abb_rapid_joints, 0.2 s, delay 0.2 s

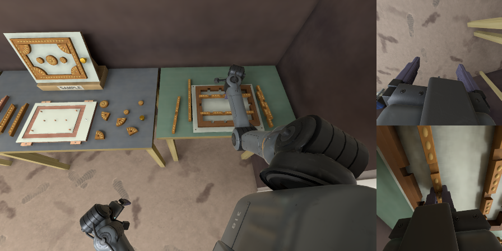R joints 10 17 52 77 24 -93 68, 303 -686 860, 3 -6 -100, -56 83 -6, 16. L joints 1 0 -12 95 2 -96 10, 432 168 827, 0 0 -100, 0 -100 0, 94. Torso joints 526. Base. Head -58 64. Camera 193 -53 1638, 24 -37 -90, -84 -54 0
T_ROB_R: MoveAbsJ [10.1,16.6,52.2,77.0,24.4,-93.0,67.7], vmax, fine, tool0;
T_ROB_R: g_MoveTo 16.4;
T_ROB_L: MoveAbsJ [0.9,0.1,-11.9,94.9,2.3,-95.8,9.5], vmax, fine, tool0;
T_ROB_L: g_MoveTo 94.0;
Set_torso [525.7];
Set_base [0.0,0.0,0.0];
Set_head [-57.6,63.9];

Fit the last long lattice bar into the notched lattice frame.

T_ROB_R: MoveAbsJ [11.8,18.7,52.1,71.7,23.7,-94.6,67.9], vmax, fine, tool0;
T_ROB_R: g_MoveTo 0.4;
T_ROB_L: MoveAbsJ [0.9,0.1,-11.8,95.0,2.3,-95.8,9.5], vmax, fine, tool0;
Set_base [-0.1,0.1,0.0];
